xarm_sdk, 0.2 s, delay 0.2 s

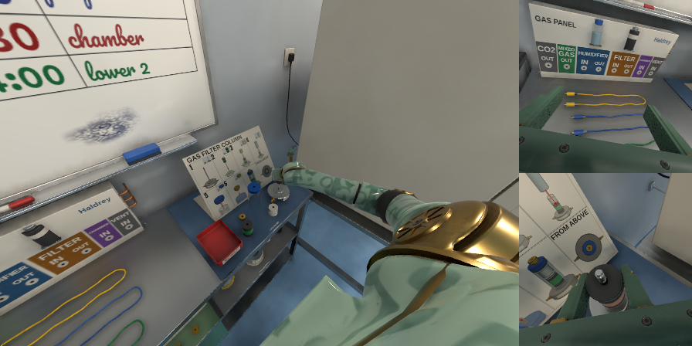R 550 -496 142, 70 -36 -62, -46 -89 0, 41. L 359 409 211, 94 -12 -31, -12 -99 0, 110. Base. Head -37 40. Camera 116 -51 657, 61 -46 -64, -60 -80 0
right.set_servo_cartesian([550.5, -496.4, 141.9, -179.8, -51.5, -27.5])
right.set_gripper_position(319)
left.set_servo_cartesian([359.4, 409.2, 211.5, -180.0, -71.7, -7.1])
left.set_gripper_position(850)
base.move(0.0, 0.0, 0.0)
head.move(-37.0, 39.9)

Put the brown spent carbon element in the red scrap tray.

right.set_servo_cartesian([551.0, -493.2, 223.1, -179.7, -51.5, -27.3])
right.set_gripper_position(280)
left.set_servo_cartesian([359.3, 409.2, 211.5, -180.0, -71.7, -7.1])
base.move(0.1, 0.0, 0.0)
